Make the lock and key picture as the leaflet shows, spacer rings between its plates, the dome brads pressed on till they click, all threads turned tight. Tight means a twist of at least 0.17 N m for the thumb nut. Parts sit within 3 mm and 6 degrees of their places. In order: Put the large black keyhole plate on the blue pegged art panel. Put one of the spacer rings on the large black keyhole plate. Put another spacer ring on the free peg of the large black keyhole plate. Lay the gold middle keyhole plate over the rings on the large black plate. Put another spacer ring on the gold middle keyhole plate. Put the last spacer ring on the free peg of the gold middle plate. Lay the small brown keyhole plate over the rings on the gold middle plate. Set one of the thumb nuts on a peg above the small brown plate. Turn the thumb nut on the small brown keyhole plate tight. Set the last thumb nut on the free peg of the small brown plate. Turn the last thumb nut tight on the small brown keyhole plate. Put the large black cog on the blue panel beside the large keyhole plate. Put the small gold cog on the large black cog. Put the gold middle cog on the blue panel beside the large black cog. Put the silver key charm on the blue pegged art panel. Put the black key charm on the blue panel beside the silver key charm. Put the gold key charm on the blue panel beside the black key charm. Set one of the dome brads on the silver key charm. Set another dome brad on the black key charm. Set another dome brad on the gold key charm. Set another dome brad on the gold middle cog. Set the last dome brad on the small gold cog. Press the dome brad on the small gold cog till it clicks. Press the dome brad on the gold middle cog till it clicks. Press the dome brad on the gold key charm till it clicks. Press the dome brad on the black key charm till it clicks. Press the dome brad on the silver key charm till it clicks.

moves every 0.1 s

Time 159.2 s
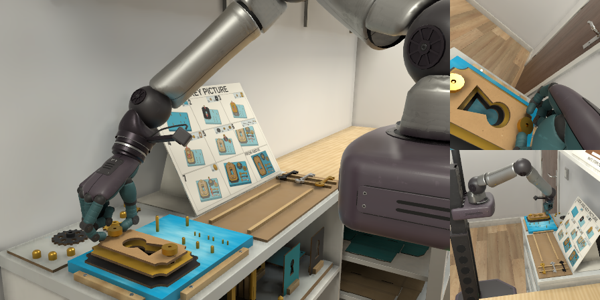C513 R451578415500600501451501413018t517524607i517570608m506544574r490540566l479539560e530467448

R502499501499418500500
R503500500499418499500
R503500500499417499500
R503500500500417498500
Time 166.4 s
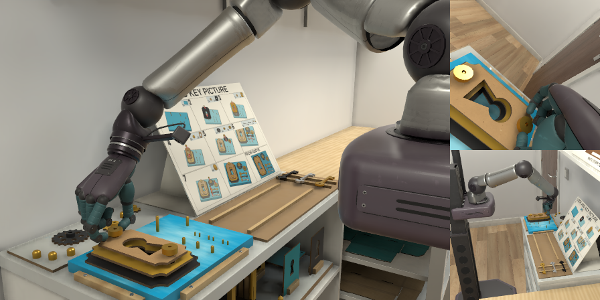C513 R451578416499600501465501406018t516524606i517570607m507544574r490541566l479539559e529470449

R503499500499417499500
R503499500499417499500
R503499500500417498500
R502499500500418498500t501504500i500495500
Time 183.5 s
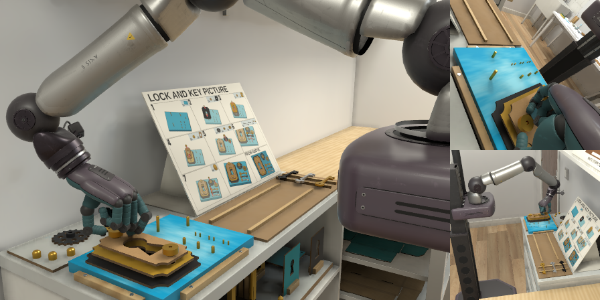C513 R453578416500600500600500501019t517523606i517571608m506544572r490541562l478539556e495474418

R502499501500450501500m500500502r500500502
R503498501500434500500r500500502l501500502
R502498501501424500500l500500502e505467481
R502498502501420500500r500499501
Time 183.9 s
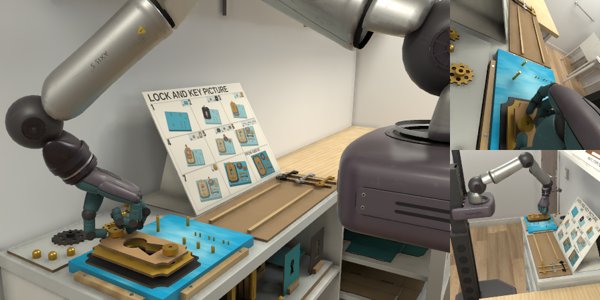C513 R453578416499600499582501558018t517523606i517570608m506544574r490541565l479539559e495467414

R501499501501418500500r500499501
R501499501501419500500
R502499500500427499500r500500501
R502499499500440499500t501505500i501495500
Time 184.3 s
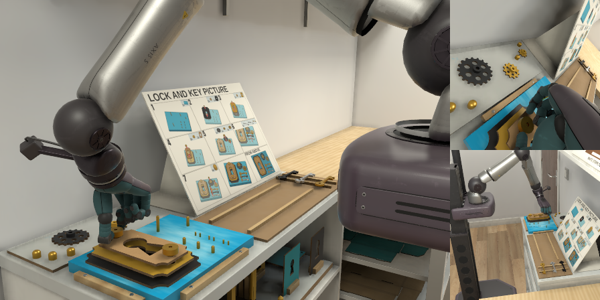C513 R453578417500600500509500600018t517524606i517570608m506544574r490540566l478539559e500455411

R503500498500460500500
Ri500495500
Rt500499500i500495500
R501499500500497500500t499497500i500495500
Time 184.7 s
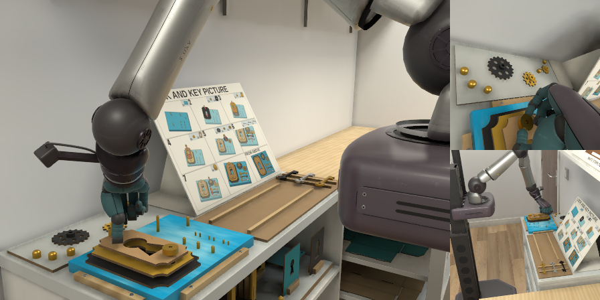C513 R453578416500600500476500597011t518528606i518565608m506544574r490540566l478539559e504452412

Rt499499500i500498499
Rt500506498i501494496m500500498r500500498l501500498
Rt501511496i502490494m500500497r500500497
Rt501511496i502489494m500500497l501501497
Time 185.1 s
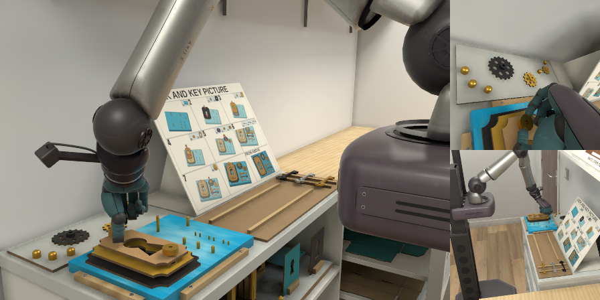C513 R453578416501600500474500597010t517528606i518563607m506544573r490540565l479539558e504451412

Rt501512496i502487494m500500497r500500497
Rm500500497r500500497l501500498
Rm500500497l500500498
Rm500500497r500500497l500500498
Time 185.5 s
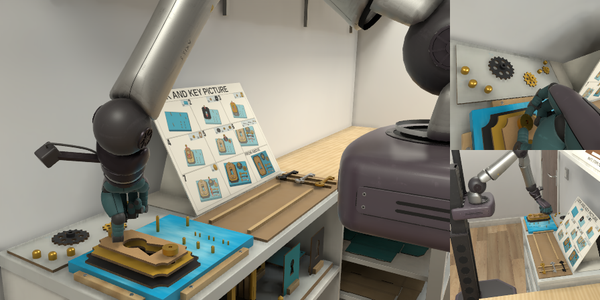C513 R453578416500600500474500597008t517530606i518562608m506544568r490540561l479539555e504451412

Rm500500497l500500498
hold
Rm500500497r500501497l500501498
hold
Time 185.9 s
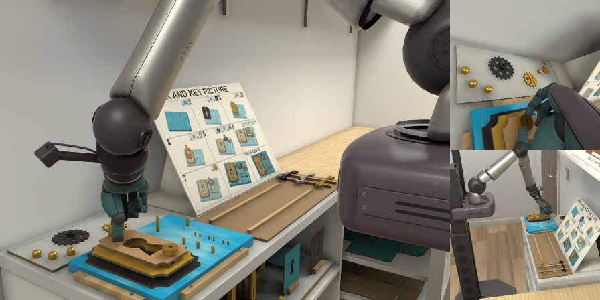C513 R453578416500600500474500597008t517530606i518562608m506544565r490540558l479540553e504451412

hold
Rm500501499r500501499l500501499
hold
R500499501
Rr500501499
hold
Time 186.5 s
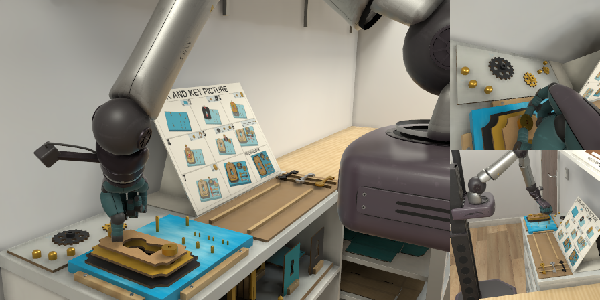C513 R453578416500600500474500597008t517530606i518562608m506545563r490542556l478541551e504451412

hold
hold
R501499500500517501500
R501499500500532500500
R501499500500532500500
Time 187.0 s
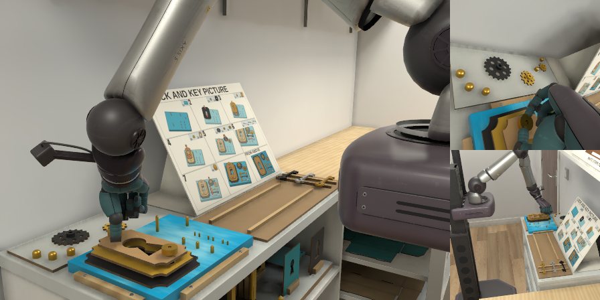C513 R453578416500600500481500598008t517530606i518562608m506545563r490543556l478541551e502453411

hold
R502499500500510500500
hold
hold
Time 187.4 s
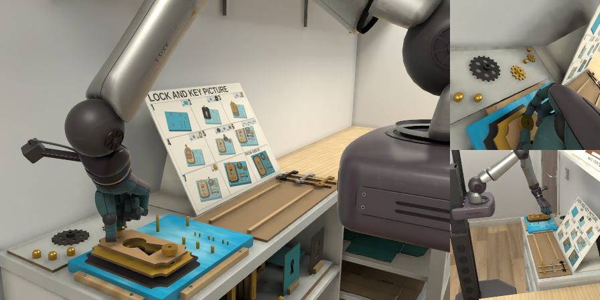C513 R453578416500600500504500600008t514531606i518562608m506545563r490543556l478541551e501455411

hold
Rt506510495
hold
hold
R502499500
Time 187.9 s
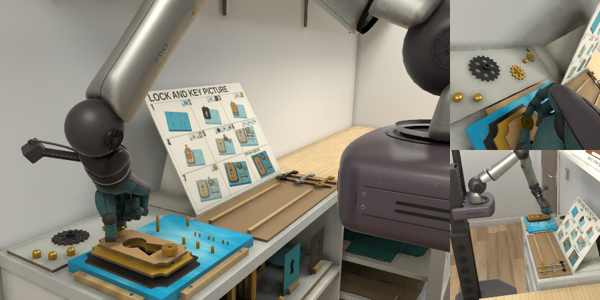C513 R453578416500600500505500600008t515530606i518562608m506545563r490543556l478541551e501455411

hold
hold
R502499500500518500500
R502499500500533500500
R502499500500533500500
